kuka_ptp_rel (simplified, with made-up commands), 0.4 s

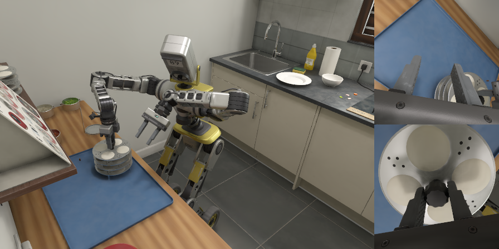R joints 106 30 -98 94 -76 90 122, 456 -108 154, 0 0 -100, -86 -51 0, 32. L joints 136 40 -110 129 75 -70 -69, 442 103 271, 74 -9 -67, 17 -94 31, 46. Torso joints 295. Base. Camera 1098 818 931, -68 -51 -52, -61 79 3

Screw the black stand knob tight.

R: PTP_REL {A1 0.25, A2 -0.07, A3 -0.91, A4 0.11, A5 0.09, A6 -0.83, A7 13.80}
R: GRIP(22.5)
L: PTP_REL {A1 -0.04, A2 -0.02, A3 -0.02, A4 -0.08, A5 0.00, A6 0.04, A7 -0.06}
